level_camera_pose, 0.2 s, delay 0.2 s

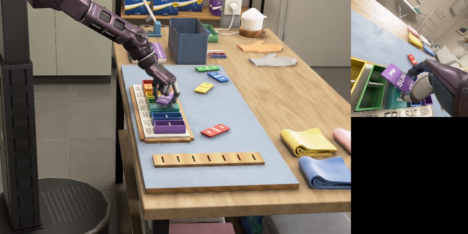R 3 680 1655, 0 100 0, 94 0 -33, 35, tips 12 15 104, 20 63 105, 5 63 105, -9 36 47, -18 35 43. Base. Camera 773, 2 41 91, 100 -5 0
R501670664500600500594500467035t500500500i500500500m500500500r500500500l500500500 B500500500

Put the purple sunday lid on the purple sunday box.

R501670650500600500565501424020t501516497i499493499m501492498
